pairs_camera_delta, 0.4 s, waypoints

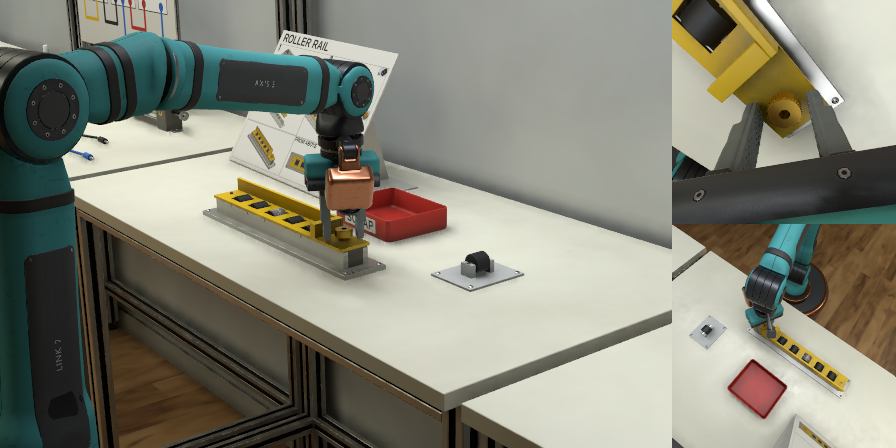R 11 10 1742, 3 95 31, 99 -7 12, 40. Camera 602, -3 -95 -31

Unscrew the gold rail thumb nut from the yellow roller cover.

position x=+0 y=+0 z=+0 rotation rx=+0.0 ry=+0.7 rz=+0.3 grip=-40
